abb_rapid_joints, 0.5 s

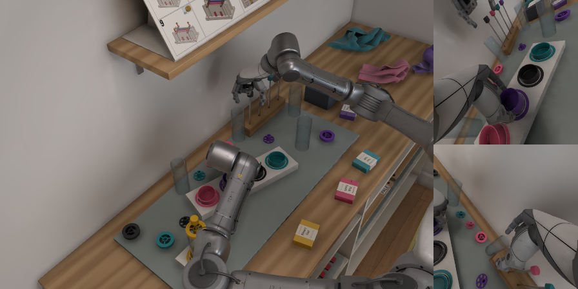R joints 68 40 -30 92 56 -93 28, 760 -178 215, 0 -1 -100, 93 35 0, 43, tips 12 10 134, 17 91 135, 7 47 80, -11 43 71. L joints 70 43 -61 103 67 -63 25, 685 25 73, 0 0 -100, -64 77 1, 35, tips 13 -14 134, 17 -81 135, 7 -48 67, -11 -46 60. Torso joints 646. Base. Camera 92 701 1084, 50 -52 -69, -76 -64 -6
T_ROB_R: MoveAbsJ [68.0,39.7,-29.9,92.4,56.0,-93.0,27.6], vmax, fine, tool0;
T_ROB_R: g_MoveTo 42.7;
T_ROB_R: Set_thumb [12.0,10.2,134.1];
T_ROB_R: Set_index [16.5,91.2,135.4];
T_ROB_R: Set_middle [6.8,46.8,80.0];
T_ROB_R: Set_ring [-10.7,43.4,71.1];
T_ROB_L: MoveAbsJ [70.4,42.5,-60.7,103.3,67.2,-63.1,24.6], vmax, fine, tool0;
T_ROB_L: g_MoveTo 34.6;
T_ROB_L: Set_thumb [12.6,-14.1,133.9];
T_ROB_L: Set_index [16.9,-81.3,135.2];
T_ROB_L: Set_middle [7.1,-48.5,67.3];
T_ROB_L: Set_ring [-10.9,-46.4,60.0];
Set_torso [646.0];
Set_base [0.0,0.0,0.0];

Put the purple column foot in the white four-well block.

T_ROB_R: MoveAbsJ [68.0,39.7,-29.9,92.5,55.9,-93.0,27.6], vmax, fine, tool0;
T_ROB_R: g_MoveTo 42.5;
T_ROB_R: Set_thumb [11.7,9.9,134.1];
T_ROB_R: Set_index [16.5,91.4,135.4];
T_ROB_R: Set_middle [6.8,46.6,80.0];
T_ROB_R: Set_ring [-10.7,43.4,71.2];
T_ROB_L: MoveAbsJ [69.5,42.3,-62.1,103.0,65.9,-61.5,24.7], vmax, fine, tool0;
T_ROB_L: g_MoveTo 19.2;
T_ROB_L: Set_thumb [13.5,-30.7,131.9];
T_ROB_L: Set_index [18.4,-65.3,132.1];
T_ROB_L: Set_ring [-11.0,-46.0,60.1];
Set_torso [646.8];
Set_base [0.0,-0.1,0.0];
